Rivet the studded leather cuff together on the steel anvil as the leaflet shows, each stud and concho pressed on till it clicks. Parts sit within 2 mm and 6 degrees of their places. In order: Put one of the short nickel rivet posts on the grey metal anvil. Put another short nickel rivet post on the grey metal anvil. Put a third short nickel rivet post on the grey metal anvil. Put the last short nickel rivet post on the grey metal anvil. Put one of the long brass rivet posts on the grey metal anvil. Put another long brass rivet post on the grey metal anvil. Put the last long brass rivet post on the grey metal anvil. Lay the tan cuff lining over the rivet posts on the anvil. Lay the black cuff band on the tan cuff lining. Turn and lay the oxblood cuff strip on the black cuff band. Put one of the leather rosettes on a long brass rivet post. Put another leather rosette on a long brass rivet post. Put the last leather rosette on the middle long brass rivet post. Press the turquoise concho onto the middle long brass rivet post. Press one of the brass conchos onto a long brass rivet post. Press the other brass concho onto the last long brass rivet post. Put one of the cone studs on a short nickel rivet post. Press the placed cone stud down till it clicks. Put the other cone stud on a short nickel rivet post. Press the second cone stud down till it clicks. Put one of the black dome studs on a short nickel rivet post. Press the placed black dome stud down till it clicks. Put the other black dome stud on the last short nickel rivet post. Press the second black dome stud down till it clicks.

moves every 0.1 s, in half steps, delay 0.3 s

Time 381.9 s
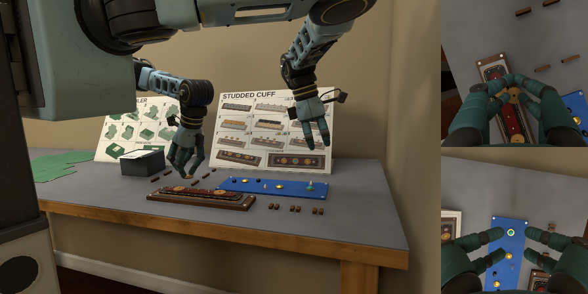C512 R560546434524597494476500403026t519479609i519521609m481521609r481479609e544469364 L473558443472594521560500580000t519506631i519493630m481485631r481514631e436491485

L504514491
L499514498
hold
hold
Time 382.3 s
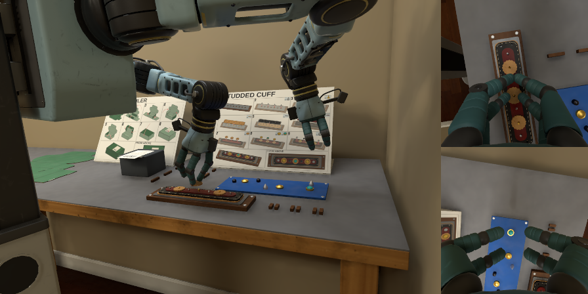C512 R560546434524597494477500403026t519479609i519521609m481521609r481479609e544469364 L477560437470594518552500585000t519506631i519493630m481485631r481514631e440493480

hold
L497500499
hold
hold
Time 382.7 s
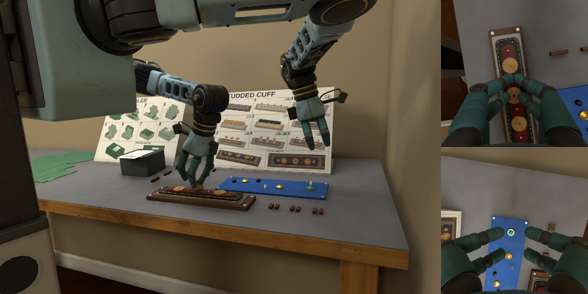C512 R560546434524597494476500403026t519479609i519521609m481521609r481479609e544469364 L477561437471594518552500585000t519506631i519493630m481485631r481514631e440494480

hold
hold
L497498502
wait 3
L500500500
L502500499
hold
L500500500
L498502501
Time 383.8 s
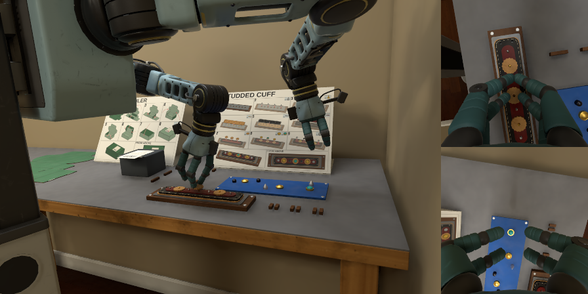C512 R560546434524597494477500403026t519479609i519521609m481521609r481479609e544469364 L477561437471594518552500585000t519506631i519493630m481485631r481514631e440494480

L498504501
L497506499
L497508499
L497508499
